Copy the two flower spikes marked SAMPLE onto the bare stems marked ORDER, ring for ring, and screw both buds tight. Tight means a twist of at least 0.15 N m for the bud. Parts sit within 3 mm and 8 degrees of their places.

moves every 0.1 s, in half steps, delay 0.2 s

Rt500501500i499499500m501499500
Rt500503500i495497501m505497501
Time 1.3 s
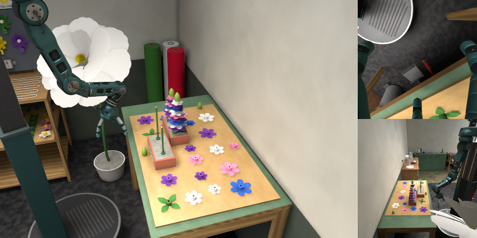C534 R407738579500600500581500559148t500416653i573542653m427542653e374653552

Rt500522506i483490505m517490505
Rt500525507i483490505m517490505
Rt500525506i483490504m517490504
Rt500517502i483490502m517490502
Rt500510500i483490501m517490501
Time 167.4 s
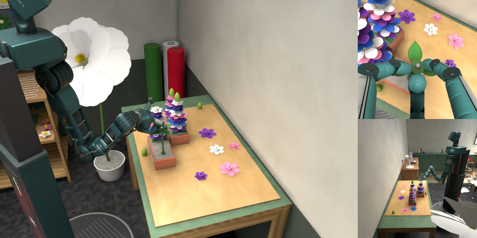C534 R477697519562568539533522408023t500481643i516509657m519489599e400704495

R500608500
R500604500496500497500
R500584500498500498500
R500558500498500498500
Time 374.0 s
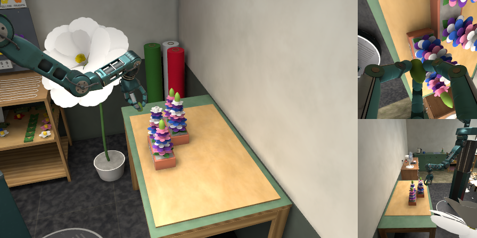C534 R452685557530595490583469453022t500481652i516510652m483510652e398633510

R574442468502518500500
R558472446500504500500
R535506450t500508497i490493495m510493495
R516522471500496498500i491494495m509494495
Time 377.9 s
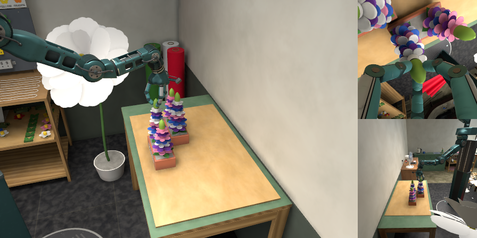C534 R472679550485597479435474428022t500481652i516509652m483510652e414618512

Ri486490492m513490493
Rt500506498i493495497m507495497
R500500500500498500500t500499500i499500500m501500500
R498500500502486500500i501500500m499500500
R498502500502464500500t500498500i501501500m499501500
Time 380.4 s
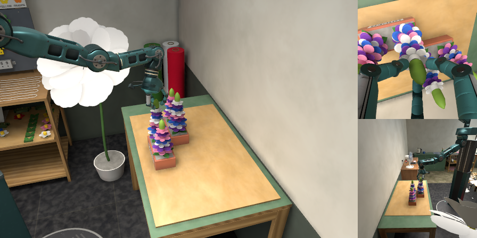C534 R471680549510597522544476587033t500475652i522512653m478513652e419609516

R502502500500388500500
R502502500500388500500
R502500502500386500500
R502500502500386500500
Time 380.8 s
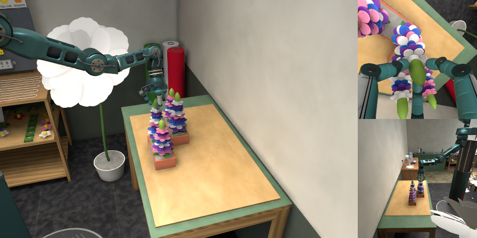C534 R471680549490597521459476588033t500475652i522512653m478513652e416613515

R502500502500388498500
R500502502500388498500
R500500502500388500500
R500500502500388500500
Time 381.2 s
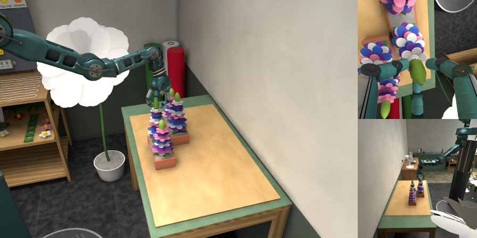C534 R471680550478597507408477530033t500475652i522512653m478513652e414617514

R502500502502412500500
R502502500502454500500
hold
hold
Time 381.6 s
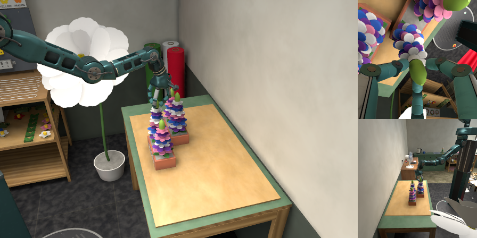C534 R471680550478597491409476465033t500475652i522512653m478513652e413619512

R498500500
Rt500504500i495497500m504498500
R500500500500502500500
R500500500500506500500t500504500
R500500500500510500500t500504500m504498500
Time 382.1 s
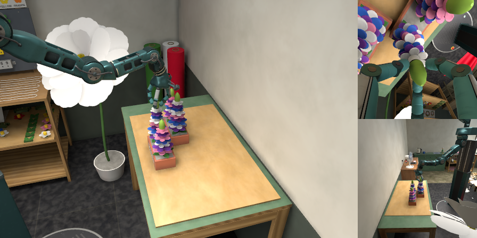C534 R471680550478597491410476463032t500476652i521512653m478512652e413620512

R500500500500522500500t500502499i495497497m503498498
R500500500500540500500t500505497i490494495m508495496
R498500498498566500500t500506497
R498498498498590500500t500507497i489494495m509495496
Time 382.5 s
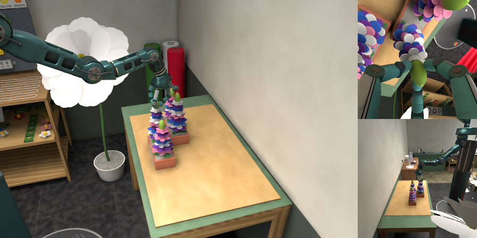C534 R471680550477597494406476474024t500480652i517510652m482510652e413619512

R498498498498606500500t500507497i489493494m510494495
R496498497500610500500t500508497i488493494
R496498497500612500500t500509496i487492493m512493494
R496498497500612500500t500511495i485491492m513492493
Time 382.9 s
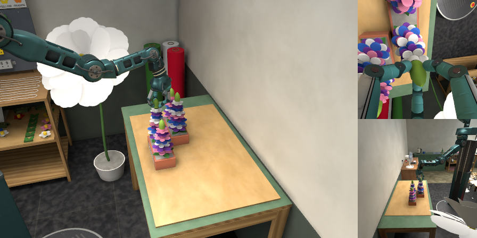C534 R471680549478597509410476537022t500481651i517510652m483510651e414618513

R496498499500612500500
R496498499500614500500
R496498499500614502500m513492493
R496498501500612502500
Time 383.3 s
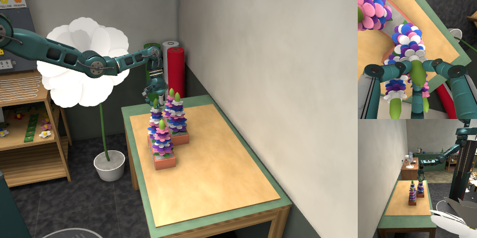C534 R471680549489597521455476586021t500481651i516509652m483510651e415615515

R496498501500610500500
R496498501500610500500
R496498501500610500500
R497498504500612502500
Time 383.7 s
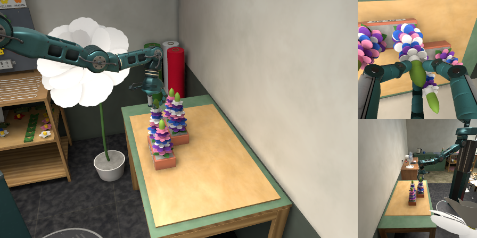C534 R471680549510597521540476589021t500481651i516509652m483510651e418610516

R497498504500612500500
R497498504500610500500
R497498504502610500500
R499498504502612500500
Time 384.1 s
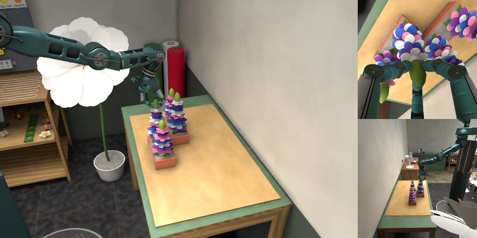C534 R471680549521597509588477542021t500481651i516509652m483510651e420607516

R499498504500612500500
R500498502500612500500
R502498502500612498500
R502498502500614498500
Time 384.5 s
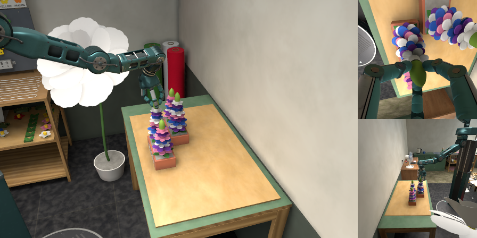C534 R471680550522597491592477467021t500481651i516509652m483510651e419610514

R502498502500614498500
R502498500500612498500
R502498500500612498500
R502498500500612498500
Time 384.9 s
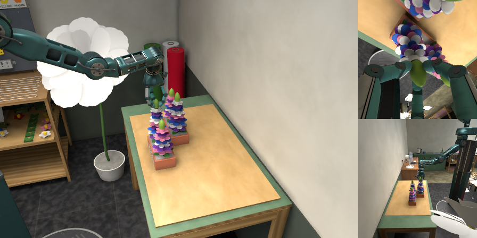C534 R471680550506597477530476408021t500481651i516509652m483510651e417615512

R502498500498612498500i486491492m513491493
R502498498498612498500i486491492m513491493
R502498500498588498500i486491492m513491493
R500498500498544498500i486491492m513491493
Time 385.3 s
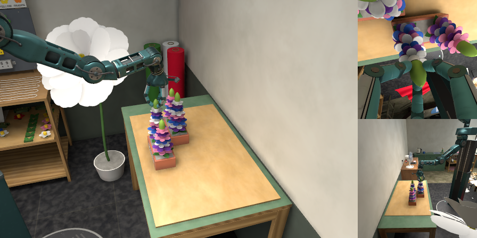C534 R471680550490597478464476410021t500481651i516509652m483510651e415619511

R500498500498512498500i486491492m513491493
Ri486490492m512491493
Ri486490492m512491493
Rt500505498i493495496m506495497
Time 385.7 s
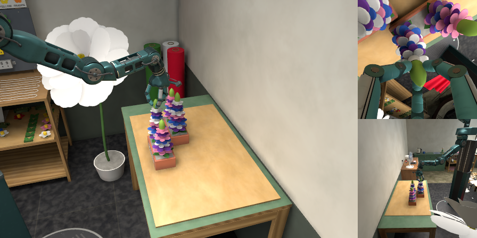C534 R471681550483597484432476431021t500481651i516509652m484510651e414620511

R500498500500498500500t500499500i499500500m501500500
R500498500500484500500i501500500m499500500
R500500500498464500500t500498500i501501500m499501500
R498500502498436498500t500498500m498501500
R498500502498408498500t500498500i501501500m498501500
R498500500498392500500i501500499
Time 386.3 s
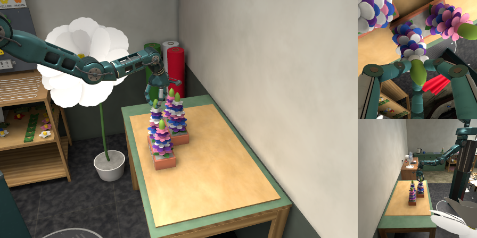C534 R471680550484597483437477426025t500479651i518511653m482510652e414619511

R498500500500388500500
R498498500502388500500
R496500497500386500500i502501500m499501500
R498498498500386500500
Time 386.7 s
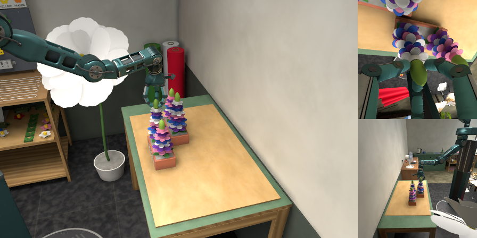C534 R471680550501597476504476403029t500477651i520511652m481511652e415617511

R498498498500386500500t500498500
R498500498500388500500t500498501m499501501
R498500498500390502500t500498501
R498500498500388502500
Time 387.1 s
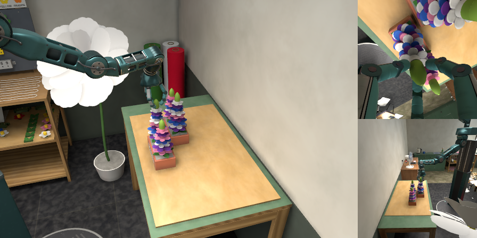C534 R471680550516597483567476430030t500477651i521512652m480512652e418614512

R500498498500386500500m499500500
R500500498500386500500
R500498498500388500500
R500498498500388500500
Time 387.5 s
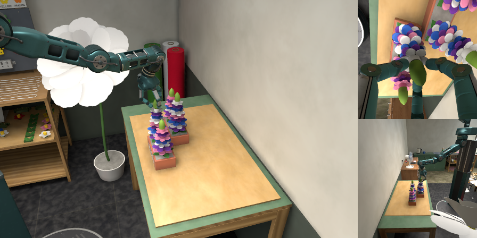C534 R471680549523597502597476509033t500475652i521512652m479512653e420609514

R500500498500386500500
R502500498498386500500
R502500498498388500500
R502500500500390500500
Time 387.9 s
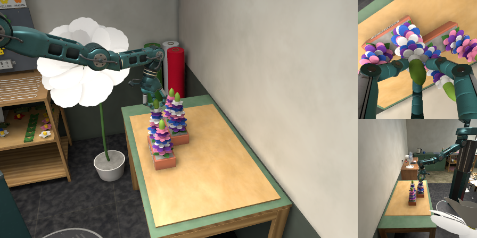C534 R471680549515597519560476576033t500475652i521512652m478513653e419608516

R502500500500390500500
R502498500500388500500
R502500502500386500500
R502500502500386500500
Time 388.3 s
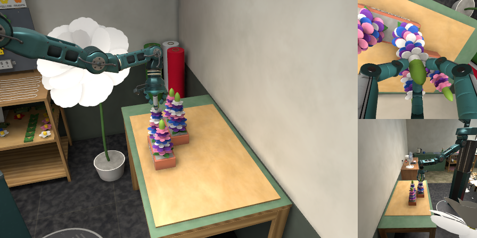C534 R471680549497597523487476596033t500475652i521512652m478513653e417612515

R502500502500388500500
R502500502500388498500
R500500502500386498500
R500500502500386500500
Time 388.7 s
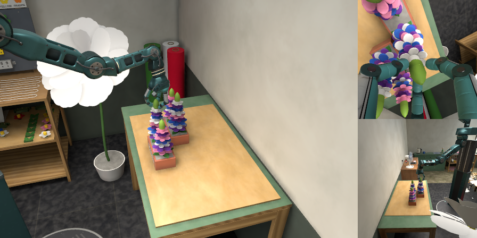C534 R471680549480597514421476557033t500475652i521512652m478513653e415616514

R500500502500388500500
R502500502500414498500
R502500500500456498500
R500500500500486500500
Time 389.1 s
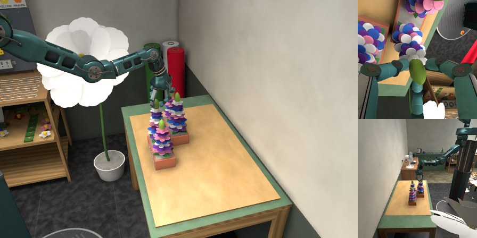C534 R471680550477597495405476482033t500475652i521512652m478513653e413619512

hold
hold
R500500500500502500500t500505500i496498500m505497500
R500500500500504500500
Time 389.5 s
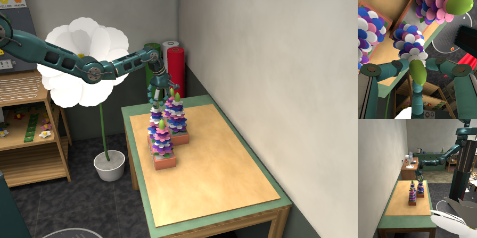C534 R472680550479597491410477463033t500475652i521512652m478513653e413620512

R500500500500508500500t500505500
R500500498500514500500t500501500i499500500m501499500
R500500498500532500500t500505498i494496497m507496497
R498500498500554500500t500510496i488493494m513492493
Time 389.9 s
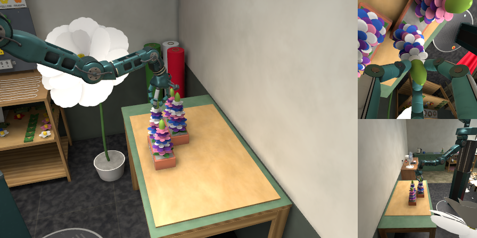C534 R472680550478597492409477467025t500479653i519511652m482510653e413620512

R498500498500580500500t500509496i489494495m512493494
R499498496500598500500
R497498495500608500500i490494495m512493494
R496498497500610500500t500510495i489493494m513492492
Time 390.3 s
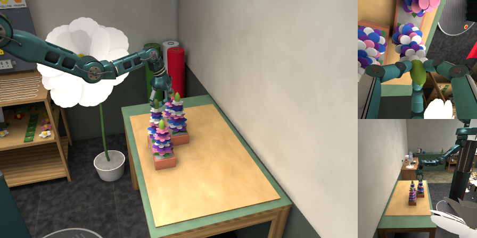C534 R471680549477597502403477509022t500481652i517510651m483510652e413619512

R496498497500612500500t500511495i487493494m515491492
R496498497500612500500i486492493m515491491
R496498499500612502500t500511495
R496498499500614502500
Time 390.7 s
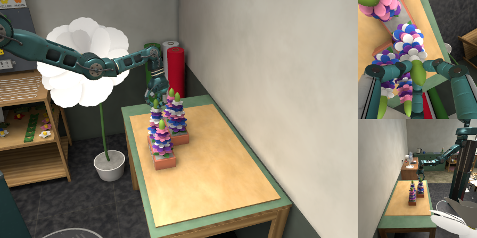C534 R471680549484597517431477569022t500481652i517510651m483510652e414617514

R496498499500614500500
R496498501500612500500
R496498501500610500500
R498498502500610500500
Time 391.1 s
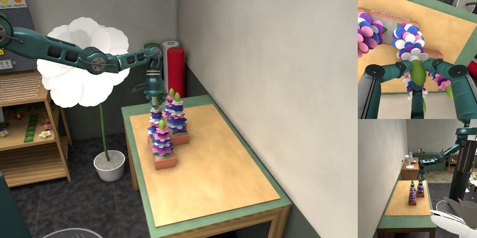C534 R471680549503597523512477596021t500481652i516509651m483510652e417612516

R498498502500612500500
R497498504500612500500
R499498504500610500500
R499498504502610500500
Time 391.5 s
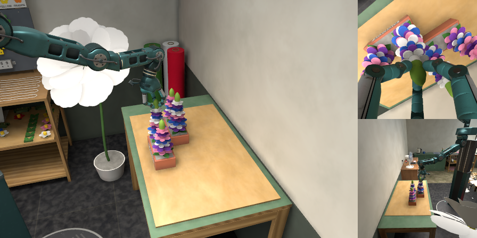C534 R471680549519597514578477559021t500481652i516509651m483510652e419608516

R500498502502612500500
R502498502500612500500
R502498502500612500500
R502498502500612498500
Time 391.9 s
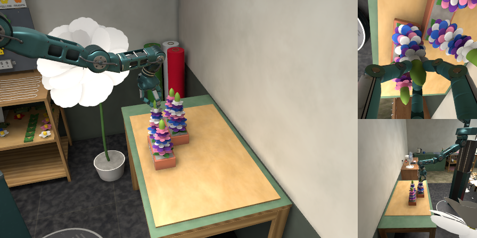C534 R471680549523597499597477495021t500481652i516509651m483510652e420609514

R502498502500612498500
R502498500500614500500
R504498501500614500500
R502498500500612500500
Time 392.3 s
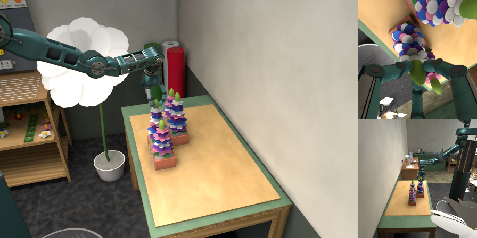C534 R471680550514597480556476421021t500481652i516509651m483510652e418614512

R502498498500610498500
R502498498500610498500
R502498498500612500500
R502498498500604500500
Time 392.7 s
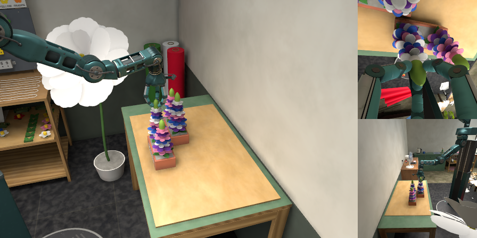C534 R471680550498597477492476403021t500481652i516509651m483510652e415618511

R500498498500566500500
R500498500500526500500
hold
hold
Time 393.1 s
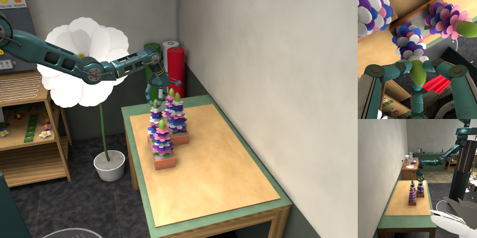C534 R471680550484597483433477430021t500481652i516509651m483510652e414620511

Ri487493493m515490491
hold
Rm515490492
R498496500m515490492
Rm515490491
Rm515490491
Rm515490491
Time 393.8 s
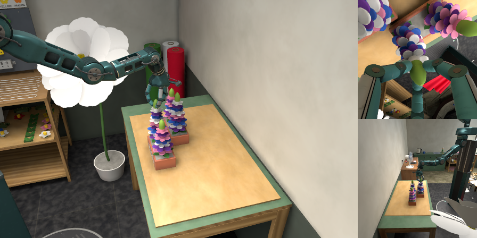C534 R471680550483597484432477431021t500481652i516509651m483510652e414620511

Rm515490491
Rt500506498i493496497m508495496
R500498500500498500500t500501500i499500500m501500500
R500498502500484500500t500499500i501500500m499500500
R498498502500464500500t500498500i501501500m499501500
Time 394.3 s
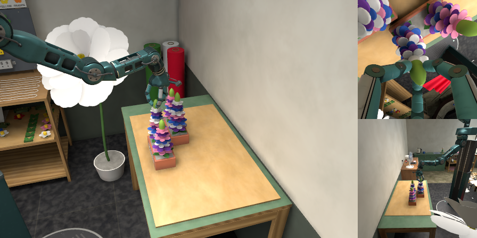C534 R471680550483597484432477431022t500481652i517510652m483510652e413620511

R498498502500436500500t500498499i501501499m499501499
R498500502500410500500t500498499i502501499m498501499
R496500501500394500500t500498500m498501500
R496500499500388500500
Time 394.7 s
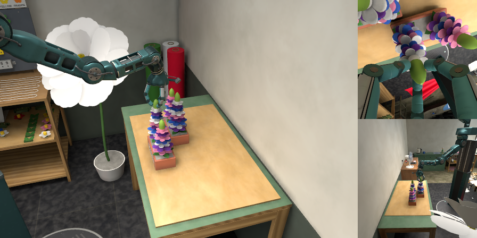C534 R471680550490597479458477412027t500478652i519511652m481511652e414619511

R498500500500386500500m498501500
R498500500500386500500t500499500i501501501m498501500
R496500499500386500500t500499500
R498500498500388500500
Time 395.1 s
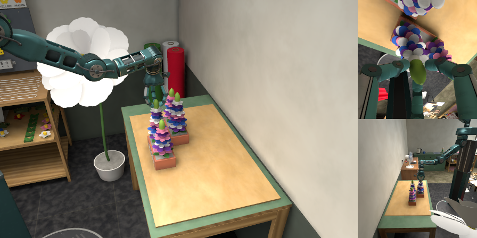C534 R471680550506597477524476406030t500476652i520512651m480512652e416617511

R498500498500388502500t500499500
R498498498500390502500i501500500
R498498498500388500500
R499498496500386500500
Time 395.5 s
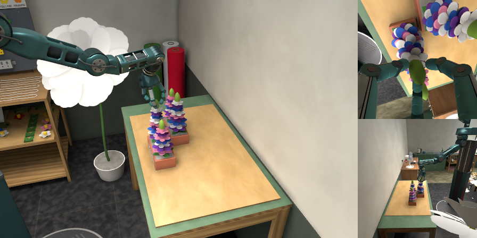C534 R471680550522597490589476461033t500475652i521512652m478513652e419612513

R500498498500386500500
R500500498500388500500
R500500498500388500500
R500500498498386500500
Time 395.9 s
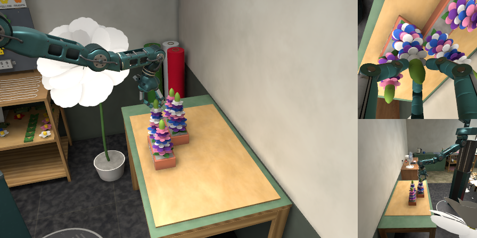C534 R471680549522597509589476538034t500475652i522513652m478513652e420608515

R502500498498386500500
R502500500498388500500
R502498500500388500500
R502500500500390500500
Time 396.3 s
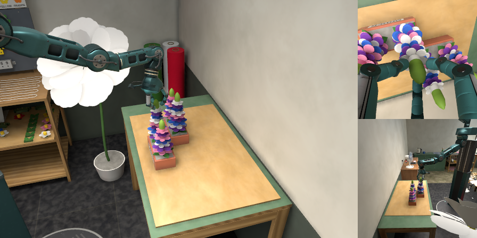C534 R471680549509597522534477591034t500475652i522513652m478513652e419609516

R502500500500388500500
R502500502500386500500
R502500502498386500500
R502500502498388500500
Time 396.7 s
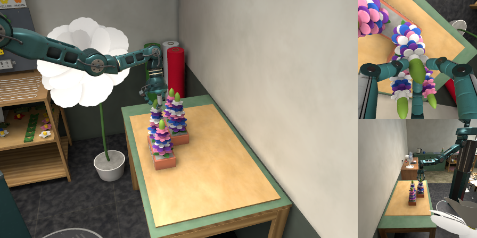C534 R471680549492597522468476592034t500475652i522513652m478513652e416613515

R502500502500388500500
R500500502502388500500
R500498502502388500500
R500500502500388500500
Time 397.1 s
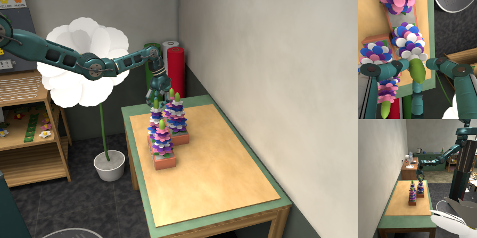C534 R471680550477597507408476530034t500475652i522513652m478513652e414617514

R502500502500412498500
R502500500500454498500
hold
hold
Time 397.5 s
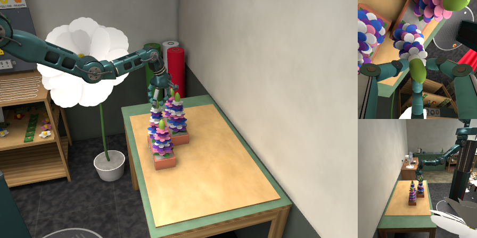C534 R471680550478597492408476469034t500475652i522513652m478513652e413619512

hold
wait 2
R498502500
hold
hold
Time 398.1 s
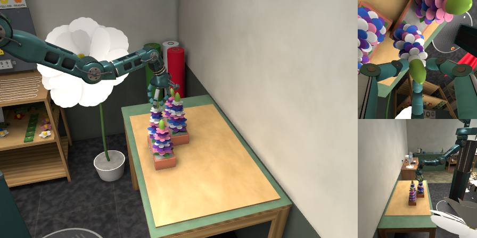C534 R472680550479597491410477464034t500475652i522513652m478513652e413620512

R500500500
hold
Rt500502500i498499500m502499500
R500500500500502500500t500504500i496498500m504498500
R500500500500504500500
R500500500500508500500t500504500i496498500m504498500
R500500500500514500500t500501500i499499500m501499500
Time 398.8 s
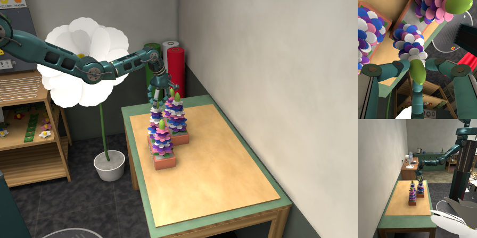C534 R471680550478597491410477464030t500477652i521512652m480512652e413620512

R500500498500532500500t500505498i494496497m506496497
R498500498500552500500t500509496i488493494m512493494
R499500496500578500500t500512494i484491491m515491491
R499498496500598500500m514492492
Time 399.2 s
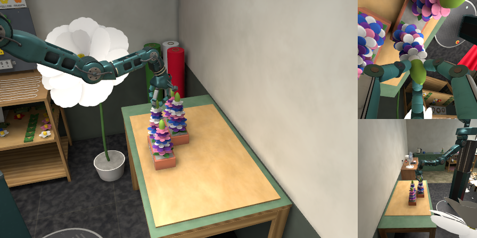C534 R471680550477597494406477475025t500479652i518510652m482510652e413620512

R499498496500610500500t500511495i486492492
R497498495500612500500i486492493
R496498497500612500500
R496498497500610502500
